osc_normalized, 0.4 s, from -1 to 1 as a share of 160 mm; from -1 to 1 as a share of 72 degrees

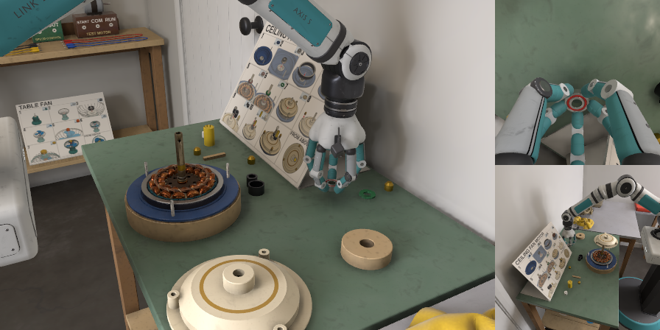R 708 43 39, -2 3 -100, 0 100 3, 30, tips 0 -23 146, 21 -6 146, 13 18 147, -14 20 146, -23 -7 146. Base. Camera 196 -640 511, 38 80 -46, 90 -43 -1

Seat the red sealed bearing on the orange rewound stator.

[-0.038, -0.019, 0.051, -0.001, 0.001, 0.003, 0.80, 0.000, 0.000, 0.000, 0.000, 0.000, 0.000, -0.002, -0.007, -0.005, 0.000, 0.000, 0.000, 0.000, 0.000, 0.000, 0.000, 0.000, 0.000]
